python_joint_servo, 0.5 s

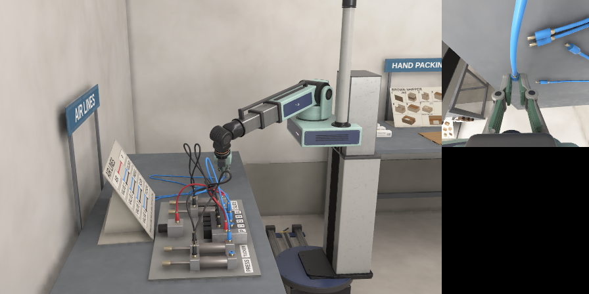R joints -40 81 90 90 -17 -102 -39, 513 303 902, -9 -45 -89, 98 -19 0, 11. Torso joints 718. Base. Camera 632 2211 1591, -5 -96 -28, -100 6 -1
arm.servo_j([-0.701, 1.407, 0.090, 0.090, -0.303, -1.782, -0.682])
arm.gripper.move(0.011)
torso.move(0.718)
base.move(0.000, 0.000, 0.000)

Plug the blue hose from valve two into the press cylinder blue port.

arm.servo_j([-0.808, 1.510, 0.075, 0.075, -0.056, -1.639, -0.364])
arm.gripper.move(0.000)
